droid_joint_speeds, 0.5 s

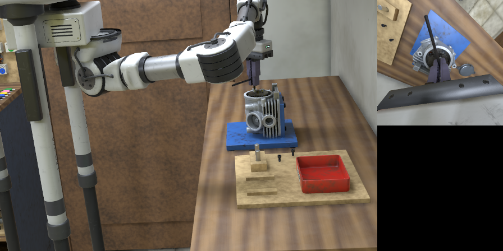R joints 31 97 -75 112 102 -101 -145, 638 188 176, 0 0 -100, -74 67 0, 4. Torso joints 642. Base. Camera 628 -1573 657, -10 94 -32, 99 8 -8

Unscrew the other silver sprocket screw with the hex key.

[0.03, 0.20, -0.13, -0.01, 0.13, 0.18, 1.97, 1.00, -0.001, 0.000, 0.000, 0.000]
